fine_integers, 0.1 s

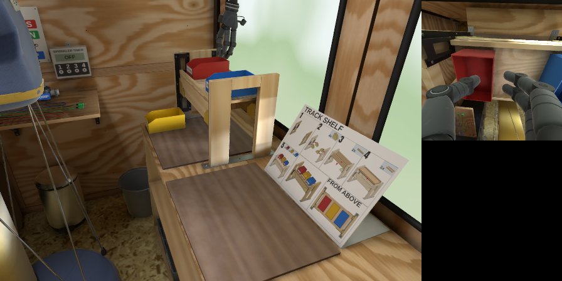R 928 80 383, -18 10 -98, -19 -98 -7, 48, tips 0 -36 177, 15 34 179, -15 34 179. Base. Camera 173 -1077 661, 45 75 -48, 86 -51 0
92750,8015,38288,-30297,2857,2955,4791,0,-3627,17716,1517,3408,17862,-1517,3421,17852,0,0,0

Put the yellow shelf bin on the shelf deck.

87931,8020,38918,-30449,2736,2616,9507,0,-6327,17616,1517,6208,17762,-1517,6221,17752,-1,7,6
